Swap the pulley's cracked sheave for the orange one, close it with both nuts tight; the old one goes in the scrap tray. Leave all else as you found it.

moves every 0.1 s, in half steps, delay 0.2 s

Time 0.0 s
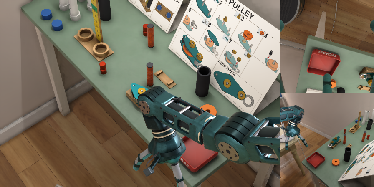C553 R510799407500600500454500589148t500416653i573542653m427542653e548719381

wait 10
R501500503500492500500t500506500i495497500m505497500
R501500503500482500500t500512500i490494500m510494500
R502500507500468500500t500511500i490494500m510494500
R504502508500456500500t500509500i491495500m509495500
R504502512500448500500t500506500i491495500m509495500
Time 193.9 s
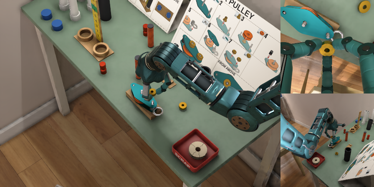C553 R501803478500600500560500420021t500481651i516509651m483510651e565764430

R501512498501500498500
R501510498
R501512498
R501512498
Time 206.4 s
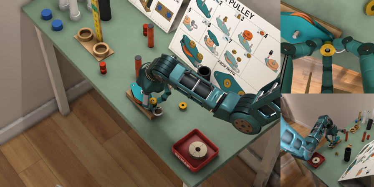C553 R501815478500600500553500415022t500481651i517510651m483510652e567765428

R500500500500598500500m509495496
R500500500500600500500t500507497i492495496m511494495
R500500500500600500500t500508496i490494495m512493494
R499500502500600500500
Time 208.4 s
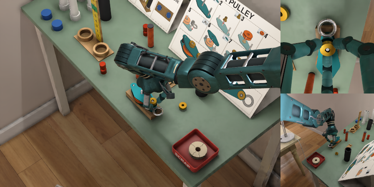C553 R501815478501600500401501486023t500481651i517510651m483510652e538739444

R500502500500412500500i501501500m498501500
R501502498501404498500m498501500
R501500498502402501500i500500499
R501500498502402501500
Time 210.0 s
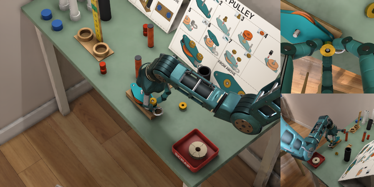C553 R501815478500600501559501419022t500482652i517510652m483510652e567765428

R500500500500588500500
R500500500498598499500
R500500500500598500500t500507497i491495495m511493494
R500500500500598500500t500508496i489494494m512493493
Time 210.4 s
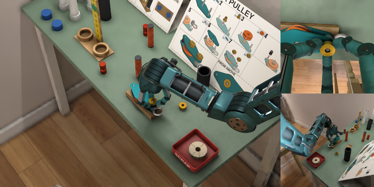C553 R501815478500600500512500401022t500482652i517510652m483510652e562763429

R500500500501598498500t500509496i488493494m513492493
R499500502498600499500
R499500502500600500500
R499500502500598500500
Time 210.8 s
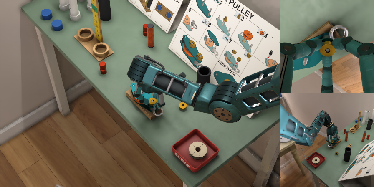C553 R501816478500600500445500416021t500482651i517510651m483510652e552756432

R499500502500596500500
R499500502498580499500
R499500502498558499500t500506497i491495495m509494495
R499500502499530502500t500502499i497498499m503498499
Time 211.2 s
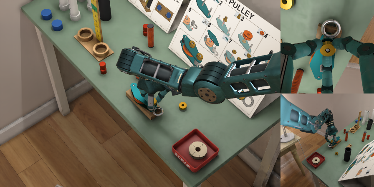C553 R501816478500600500405500470021t500482651i517510652m483510652e542745440

R499500502499506502500t500499500i501500500m499500500
R499500502499480502500t500499500m499501500
R499500502500458500500t500498500i501501500m498501500
R499502502500432500500t500498500i501501500m498501500
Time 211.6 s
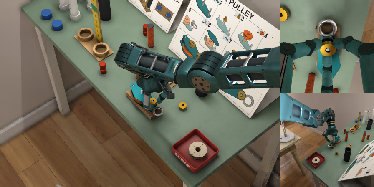C553 R501815478501600500401501487024t500481652i518510652m482510652e538739444

R498502499500412500500t500497500i502501500m497502500
R501500498500402500500i502501499m498501500
R501498498502402501500t500499500
R501500498502402501500t500499500i501500500m499501500
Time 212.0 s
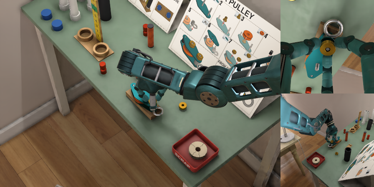C553 R501816478501600499420500440029t500478652i520512652m480512652e543747438

R501502498500400500500t500498500
R502502501500400500500i501500501
R502500501500402500500t500502501i499500501m502499501
R501500498500402500500i497498500m504498500
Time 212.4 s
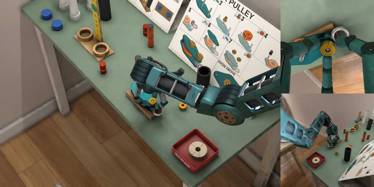C553 R501815478501600500478500402032t500476652i521512652m479512652e554758431

R501500498499406502500t500504500i496498500
R502500501500420503500t500504500i496498500m504498500
R500500503502442501500t500503499i497498499m504498499
R502500501500470500500t500507497i492495496m509495496
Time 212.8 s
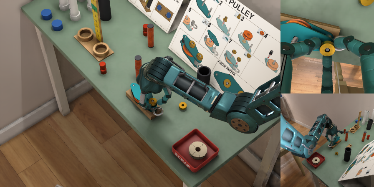C553 R501815478501600500545500411026t500479652i519511652m482511653e564764429

R502500501500496500500t500508496i489494494m512493493
R502500501500520500500t500506497i492496496m510494495
R500500500500542500500t500505498
R500500500500568500500m509495496
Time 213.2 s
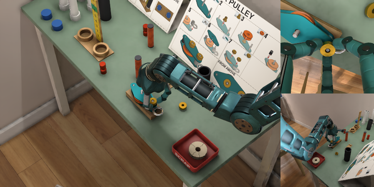C553 R501816478500600500559500419022t500482651i517510651m483510652e567765428

R500500500500588500500
R500500500500598500500
R500500500500600500500t500507497i491495496m511494495
R500500500500598500500t500508497i490494495m512493494
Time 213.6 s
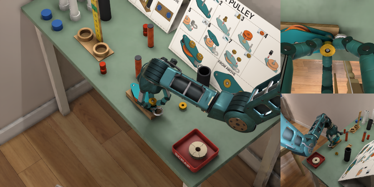C553 R501816478500600500512500401022t500481652i517510651m483510652e562763429

R500500500501598498500t500509496i489494494m513492493
R500500500500600497500t500508496
R499498502498600499500
R499498502500598500500
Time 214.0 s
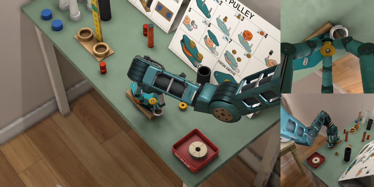C553 R501816478500600500445500417021t500482651i517510651m483510652e552756432

R499498502500594500500
R499498502500580500500
R499498502500560500500
R499498502500532500500
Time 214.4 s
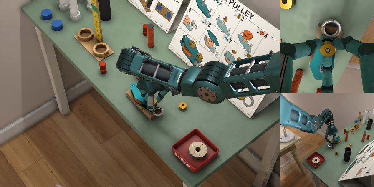C553 R501816478500600500405500470021t500482651i517510651m483510652e541745440

hold
Rt500507497i490494496m511494495
R499498502499500502500t500505498i493496497m508495496
hold
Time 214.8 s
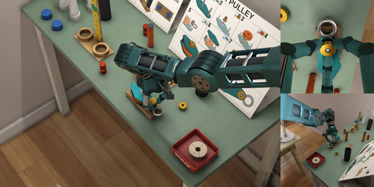C553 R501816478501600500401501490021t500482651i517510651m483510652e538738444

hold
R499500502500498500500t500504498i495497497m506496497
R499500502500492500500t500501499i498499499m502499499
R500500500500476500500t500499500i501500500m499500500
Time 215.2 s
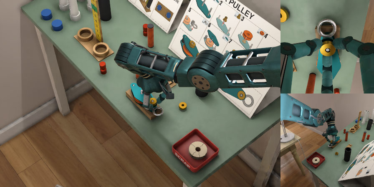C553 R501816478500600500401500490022t500481651i517510652m483510652e538738444

R500500500502458501500t500499500m499501500
R500500500502434501500t500498500i501501500m498501500
R500500500500414500500t500498500i502501500m497502500
R501500498500402500500t500498500
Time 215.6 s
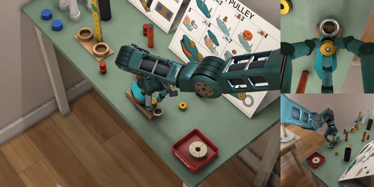C553 R501816478500600500405500469025t500480652i519511652m483510652e540742442

R501502498500400500500
R501502498500402500500t500499500m498501500
R501500498500402500500t500498500
R501500498502400501500i501501500
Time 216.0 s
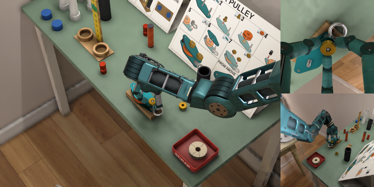C553 R501816478500600499446500416030t500477652i521512652m480512652e549753434

R503500500502402501500t500501501i499499501m502499501
R503500500500402500500t500503501i497498501m503498501
R502500501500404500500t500504500m504498500
R502500501502420501500t500501499i498499499m502499499
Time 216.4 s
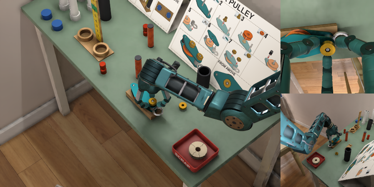C553 R501815478500600500513500401031t500476652i521512652m479512653e560762429

R502500501502442501500t500505498i494496497m506496497
R500502500500470500500t500508497i490494495m511494495
R499500502500496500500t500509497i488493495m512493495
R500500500500522500500t500506498i491495496m510494496
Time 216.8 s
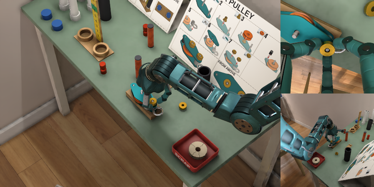C553 R501815478500600501560500420024t500480651i517510652m482510652e567765428

R500500500500542500500
R500500500500568500500
R500500500500586500500
R500500500500596500500
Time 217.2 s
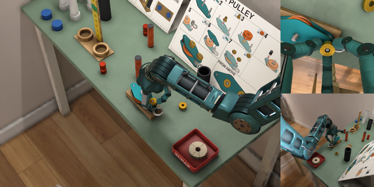C553 R501816478500600500544500410022t500481652i516510652m483510652e566765428

R500500500500600500500t500507497i490494495m512493494
R499500502500600500500t500509496i488493494m513493493
R499500502500600500500
R499500502498598499500m513493493
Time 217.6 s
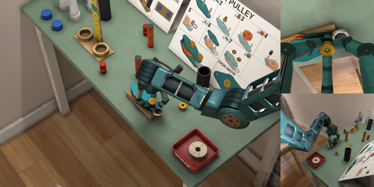C553 R501816478500600500477500403022t500481652i516509652m483510652e558760430

R499500502498598499500
R499500502500600500500
R499500502500596500500
R499500502498580499500
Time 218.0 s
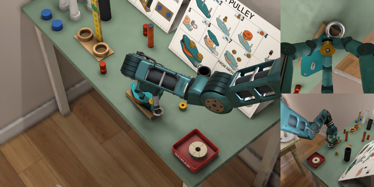C553 R501816478500600500420500440021t500482651i517510652m483510652e546751436

R499500502498558499500t500507497i490495495m510495495
R499500502499532502500t500502499i497498499m503498499
R499500502499506502500t500499500i501500500m499500500
R499500502499480502500t500499500m499501500
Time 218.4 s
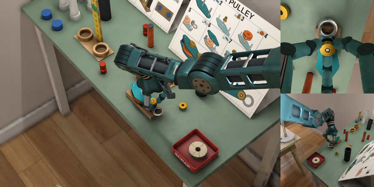C553 R501816478501600500401501487022t500481651i517510652m483510652e538739443

R499502502499458502500t500498500i501501500m498501500
R500502500499432502500t500498500i501501500m498501500
R500502500500412500500t500497500i502501500m498501500
R501500498500402500500i501501499m498501500
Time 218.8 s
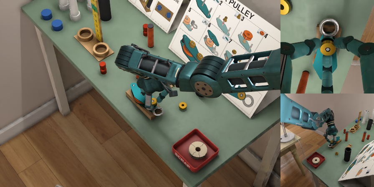C553 R501816478500600500405500469026t500479652i519511652m482511652e539741442

R501500498502400501500t500499500
R501500498502402501500t500499500i501501500
R501500498500402500500m499501500
R500500500500402500500t500498501
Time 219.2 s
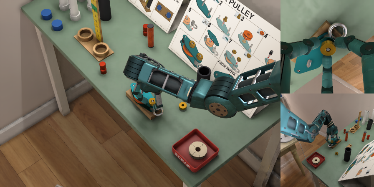C553 R501816478500600500446500416030t500477652i520512652m480512652e549753434

R500502500500400500500t500501501i499499501m502499501
R500502500502402501500t500504500i497498500m504498500
R502500501502404501500t500505500i496498500
R502498501502422501500t500502499i498499499
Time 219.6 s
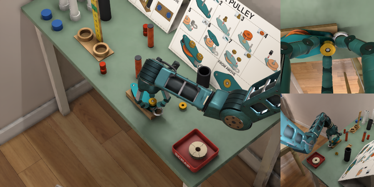C553 R501816478501600500514500401031t500476653i521512653m480512653e560761429

R502500501500442500500t500504498i494496497m506496497
R502500501500470500500t500508496i489493494m511493494
R502500501499496502500m512493494
R502500501499522502500t500505498i492496497m509495496
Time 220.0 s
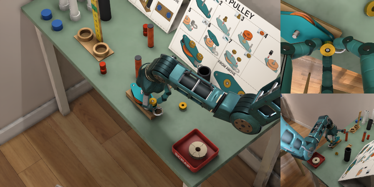C553 R501816478501600501560500420023t500481651i517510652m483510652e567765428

R502500501500542500500
R500500500500566500500
R500500500500586500500
R500500500500598500500
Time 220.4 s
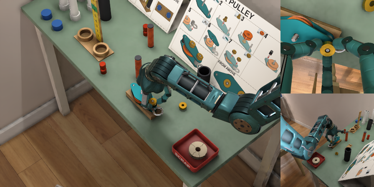C553 R501816478500600500544500410022t500481651i517510651m483510652e566765428

R500500500500600497500t500506498i490495496m511494495
R500500500500600497500t500508497i489494495m512493494
R499500502500600500500i488494494m513492494
R499500502500598500500
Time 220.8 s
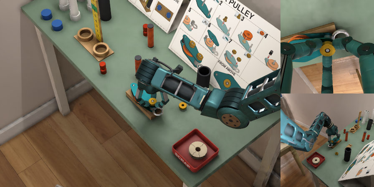C553 R501816478500600500477500403022t500481651i517510652m483510652e557760430

R499500502500598500500m512493494
R499500502500598500500
R499500502500596500500
R499500502498580499500
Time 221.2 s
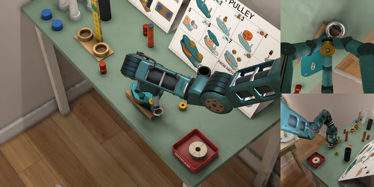C553 R501816478500600500420500441021t500482651i517510652m483510652e546751436

R499500502498558499500
R499500502499532502500
R499500502499512502500
hold
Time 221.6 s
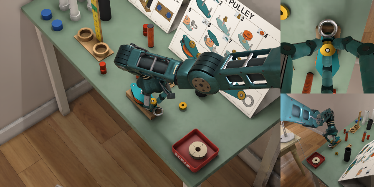C553 R501816478501600500401501487021t500482651i517510652m483510652e538739443

Rt500506497i490495495m510494495
Rt500503498i494497497m506496497
Rt500501499i498499499m502499499
R499500502500494500500t500499500i501500500m499500500
R500500500500476500500m499501500
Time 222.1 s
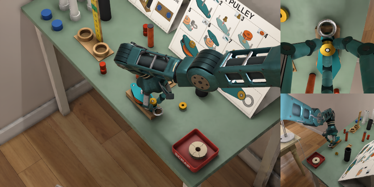C553 R501816478501600500401501490022t500481651i517510652m483510652e537738444

R500500500499456502500t500498500i501501500m498501500
R500502500499432502500t500498500i501501500m498501500
R500502500502414501500t500498500i502501500m498501500
R501500498502404501500
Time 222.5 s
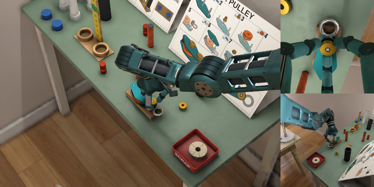C553 R501816478500600499405500469026t500479651i519511652m482511652e539742442

R501500498500402500500
R501500498500400500500t500499500m498501500
R501500498502402501500t500498501i501501500
R501500498502402501500t500498501
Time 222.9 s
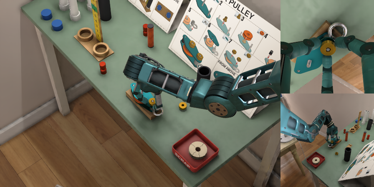C553 R501816478500600499446500416030t500477651i521512652m480511652e549753434

R502500501500402500500t500501501i498499501m502499501
R502502501500400500500t500504500i496498500m503498500
R502500501502404501500t500505500m504498500
R500500500502422501500t500502499i497498499m503498499
